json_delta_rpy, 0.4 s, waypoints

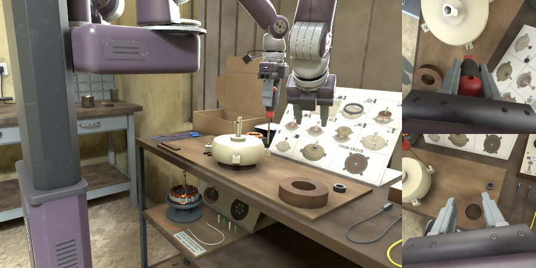R 389 -293 221, 58 28 -76, 45 -89 2, 46. L 492 -74 227, -1 0 -100, 98 22 0, 32. Base. Camera -242 -705 352, 57 78 -24, 81 -59 1

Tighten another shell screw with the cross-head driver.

{"right": {"position": {"x": -0.2, "y": 0.1, "z": 0.0}}, "left": {"position": {"x": 0.1, "y": 0.9, "z": 10.0}, "rotation": {"roll": -0.1, "pitch": -0.1, "yaw": -0.3}, "grip": 0.24}, "base": {"forward": 0.1, "left": 0.1, "turn_left": 0.0}}
